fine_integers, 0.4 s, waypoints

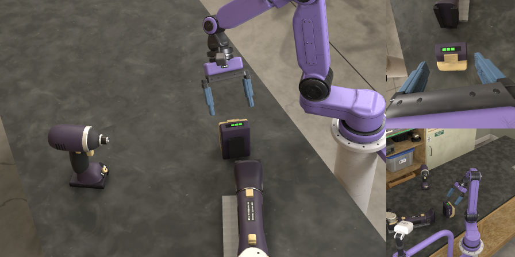R 327 -133 1093, 11 61 -78, 98 -17 0, 94. Camera 809 956 2290, -22 -65 -73, -92 40 -7
32697,-13293,109296,-20104,-16855,-6975,9397

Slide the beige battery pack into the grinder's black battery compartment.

34057,-7819,102874,-21219,-15846,-7271,9397
